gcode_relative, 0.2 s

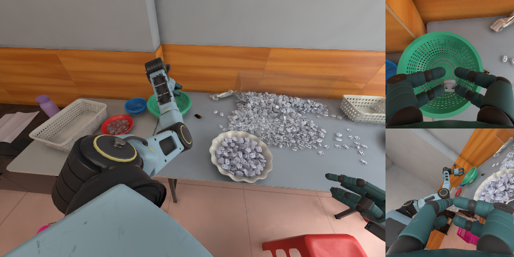R 468 -13 960, -11 99 6, 55 11 -83, 0, tips 1 0 132, 19 13 106, -19 13 105, -19 -13 105. L 466 680 846, 43 31 -85, 61 -79 2, 12, tips 19 15 109, 19 -14 109, -19 -16 111, -19 16 111. Camera 105 64 1309, 44 54 -72, 77 -64 0

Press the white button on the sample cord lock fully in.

T1 G91 G1 X2.8 Y9.8 Z-1.3 A1.8 B4.9 C2.8 S0.0
T2 G91 G1 X-2.1 Y-50.3 Z13.1 A2.1 B-6.0 C-11.3 S12.2
